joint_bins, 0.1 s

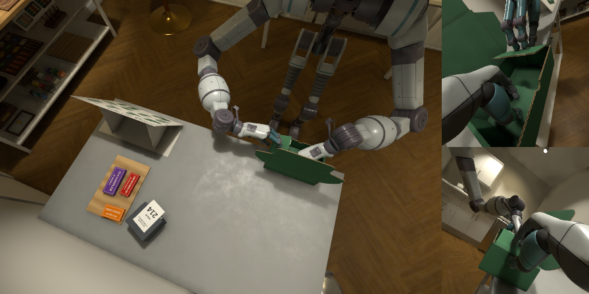R joints 59 48 -42 101 128 -56 -74, 633 -89 943, 1 65 -76, 1 76 65, 37, tips 21 30 153, 30 86 155, 5 89 156. L joints 55 35 -38 116 48 -77 5, 645 69 873, 0 0 -100, -70 71 0, 25, tips 21 -34 152, 29 -78 154, 6 -82 154. Torso joints 465. Base. Camera 1076 -120 1893, -34 -18 -93, -36 93 -5

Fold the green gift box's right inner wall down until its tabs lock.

134 129 123 130 119 128 137 77 128 128 128 128 128 128 128 127 128 128 128 128 128 128 128 128 53 128 128 128 128 128 128 128 128 128 128 128 128 128
